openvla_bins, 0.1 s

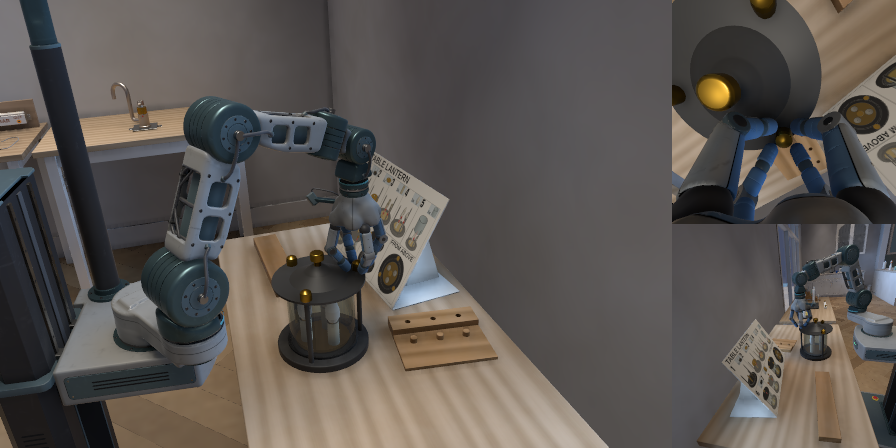R 46 79 1206, 6 90 43, 92 -21 32, 31, tips 0 -25 158, 25 0 158, 0 25 158, -25 0 157. Base. Camera 785, -5 -90 -43

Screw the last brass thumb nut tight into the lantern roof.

128 128 128 126 88 109 50 128 128 128 128 128 128 128 128 128 128 128 128 128 128 128
